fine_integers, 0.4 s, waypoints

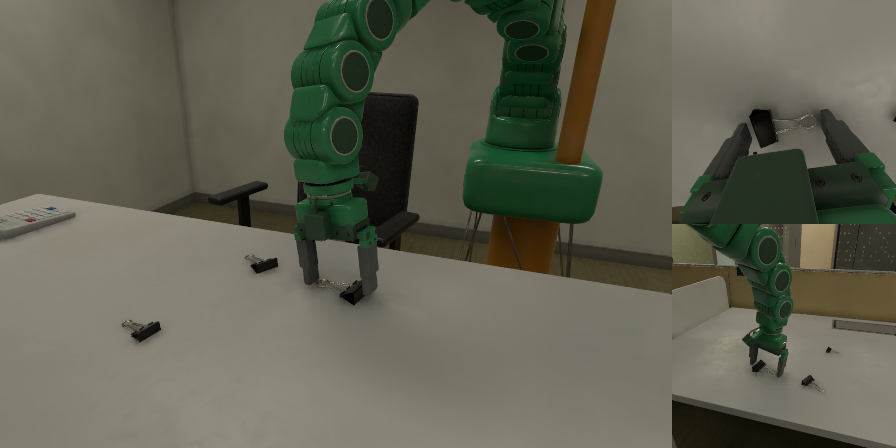R 300 681 770, -14 3 -99, 97 -20 -14, 93. Camera 109 1217 1084, 32 -87 -37, -94 -35 1
29996,68056,76975,-23440,-19188,1319,9283

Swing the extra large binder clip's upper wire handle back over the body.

29927,68028,76631,-23334,-19099,1498,6877
